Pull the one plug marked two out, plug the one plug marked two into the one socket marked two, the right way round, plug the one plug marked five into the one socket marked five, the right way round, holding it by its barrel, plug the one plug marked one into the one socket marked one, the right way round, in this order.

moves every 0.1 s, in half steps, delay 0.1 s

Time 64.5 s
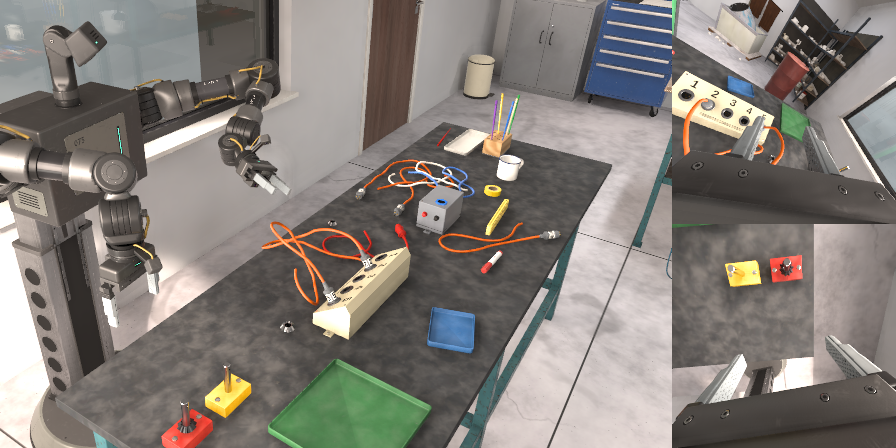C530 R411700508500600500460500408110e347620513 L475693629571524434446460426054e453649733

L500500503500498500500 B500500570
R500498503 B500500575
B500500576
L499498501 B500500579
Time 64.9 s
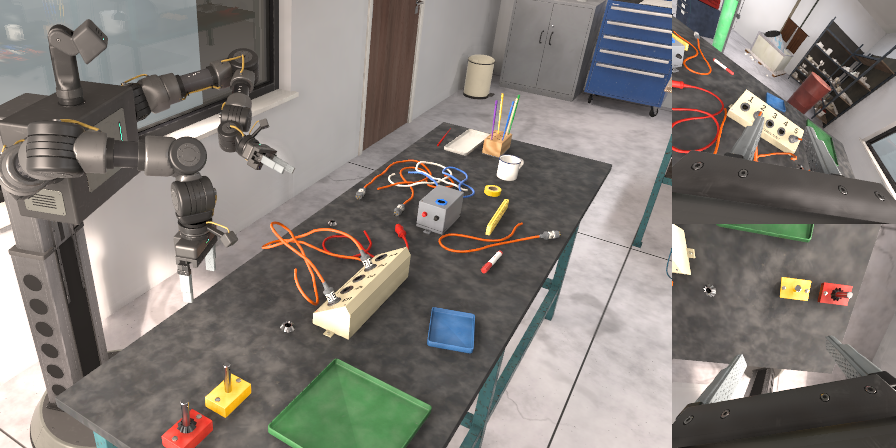C530 R440700532500600500481500402110e376620522 L476693664584524452464460416054e433649758

R499500501 B500500580
B500500582
L499500501 B500500581
B500500578
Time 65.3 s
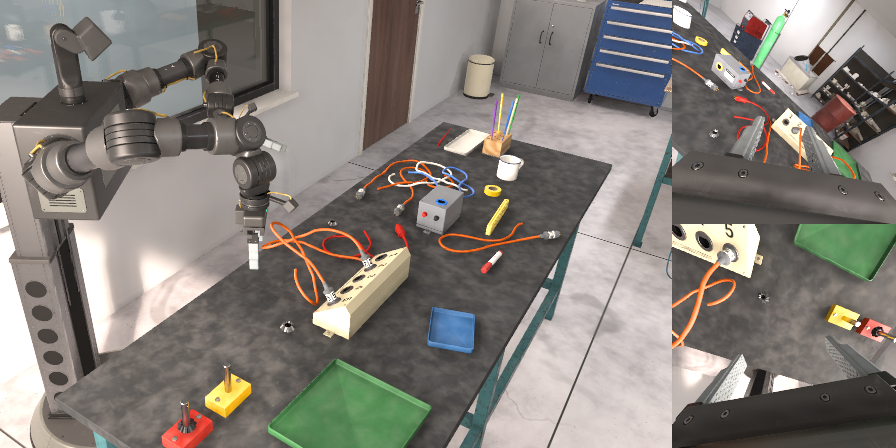C530 R466700565500600500505500400110e406620539 L469693702594524474486460409054e404648783

B500500577
B500500571
B500500568
B500500561
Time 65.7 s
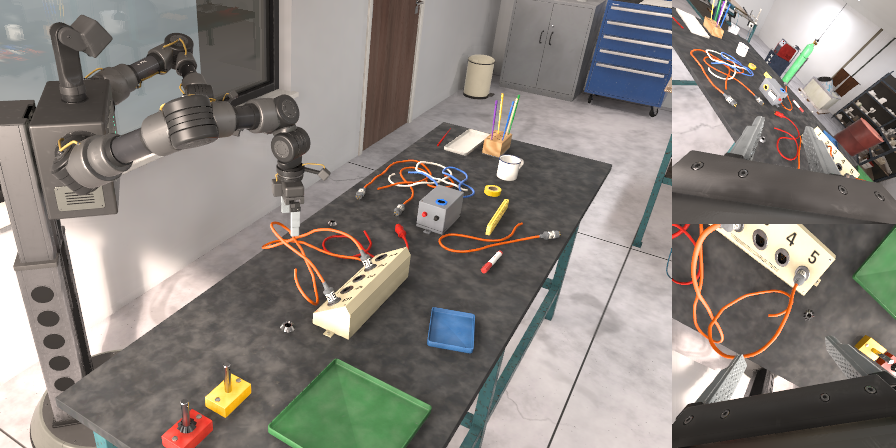C530 R483700601500600500528500404110e431620563 L453693735597524497507460408054e371649799

L500500497 B500500555
R500500497 B500500551
R500500497 B500500543
B500500534
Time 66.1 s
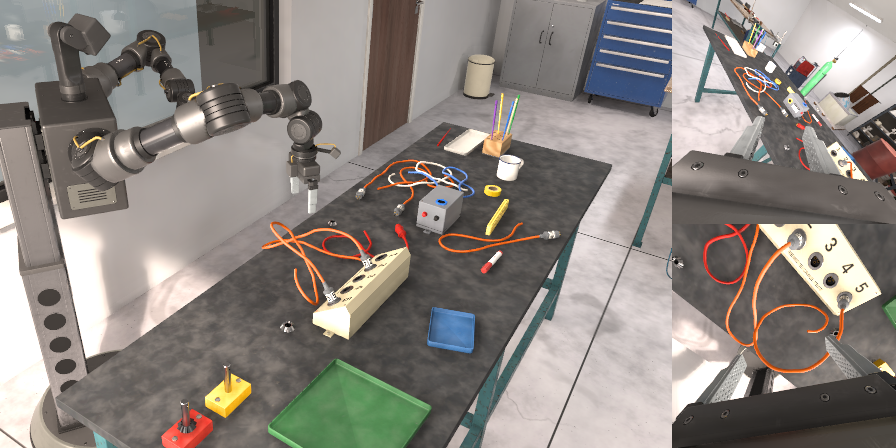C530 R489700631500600500545500411110e447620587 L437693758596524514523460411054e340649806

R500500497 L501498499 B500500526
B500500517
R500500494 L503500494500502500500 B500500509
hold
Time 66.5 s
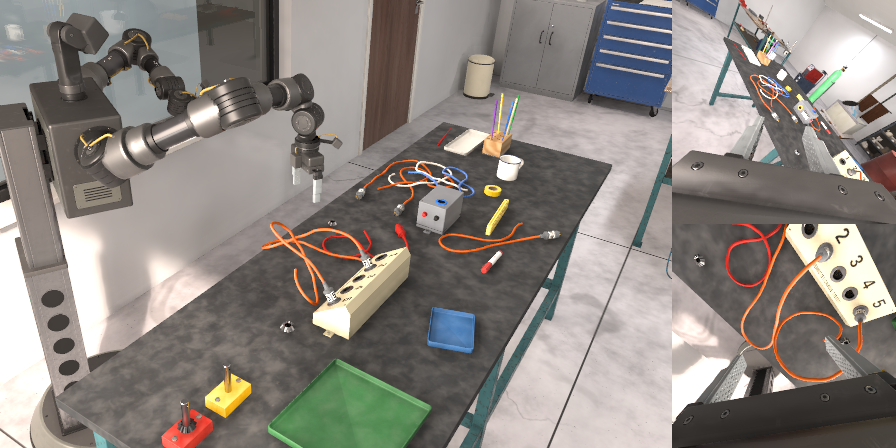C530 R490700641500600500550500413110e450620594 L431693764595524519528460413054e332648807

L501500499500500500500
hold
hold
hold
B503500497
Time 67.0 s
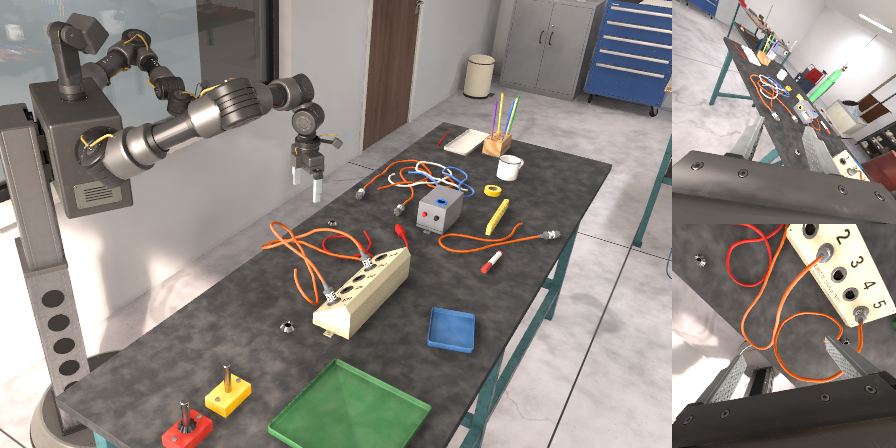C530 R490700640500600500550500414110e450620594 L431693764595524519528460413054e331649807

B510500488
B520500476
R507504499 L508504500 B530499465
B538498455
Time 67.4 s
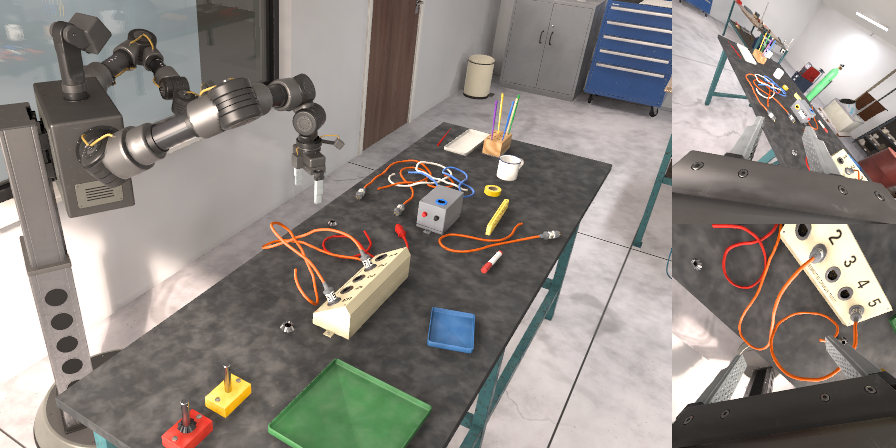C530 R493699636500600500547500412110e452620592 L437692762596524516524460412054e340649809

R509506497 L511504497 B545498447
B552497440
R500500497 B558496432
B562496428
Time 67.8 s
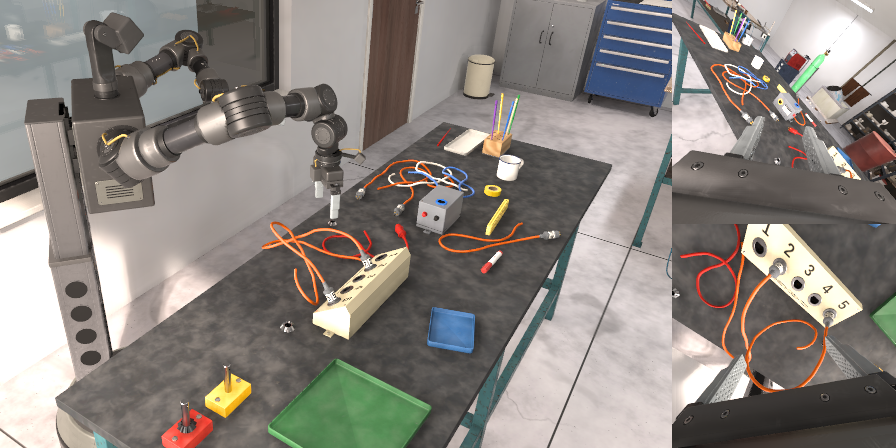C530 R506700617500600500532500405110e458620579 L473693750597524500510460409054e384649811

R502502496 L503500497 B565496426
B565495425
B563495425
B561496429
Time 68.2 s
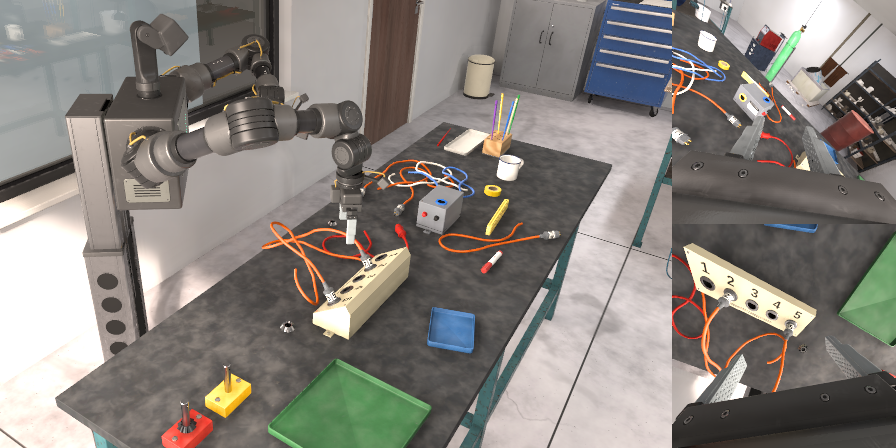C530 R519700586500600500509500400110e463620561 L517693723594524478489460409054e445648804

B556496436
B552497439
B545497448
R499498501 B538498457
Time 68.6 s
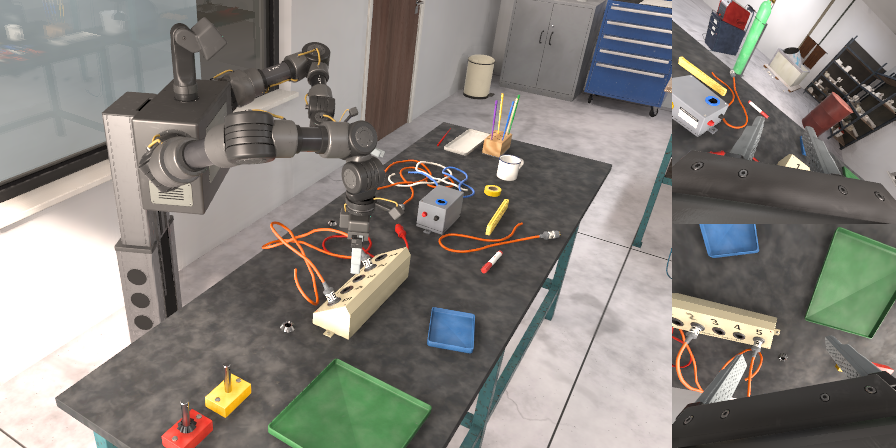C530 R524700556500600500489500401110e464620544 L550693691588524459470460413054e496648785

R497498503 L496498501 B528498468
L493496504 B519499479
R494494506 B509499490
R497494506 L494496508
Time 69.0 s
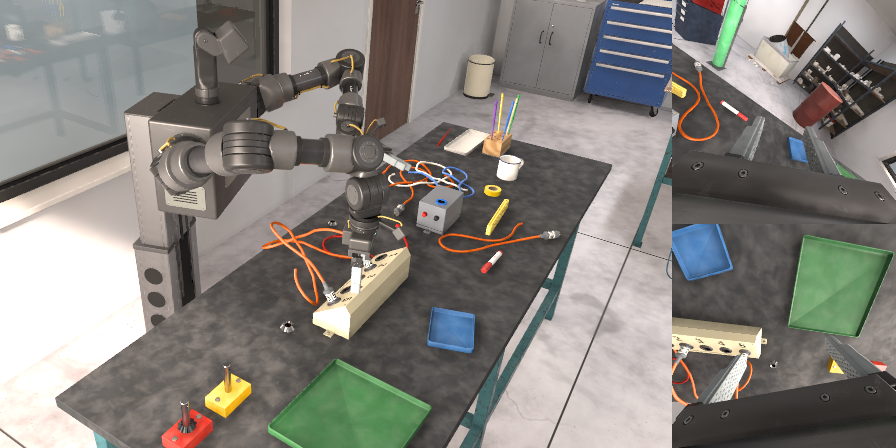C530 R525701541500600500478500402110e463620535 L565693672583525450461460417054e521649772

R497496506
hold
hold
hold
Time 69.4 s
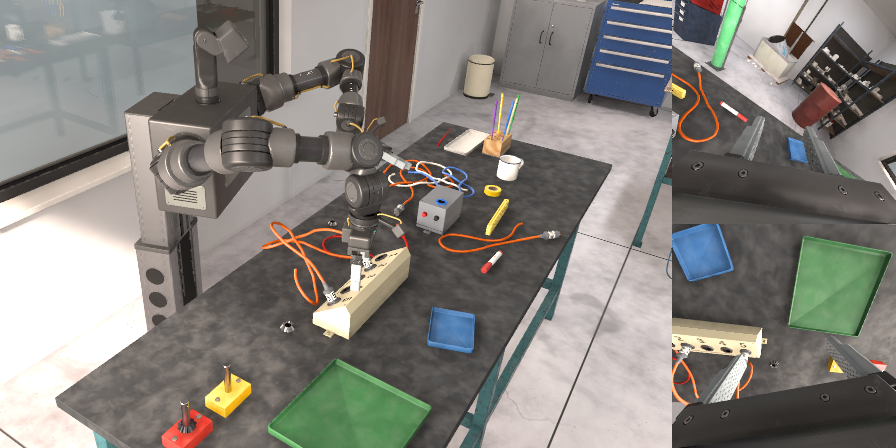C530 R524700542500600500478500402110e464620535 L565693673583524449461460417054e521649772

hold
hold
hold
hold
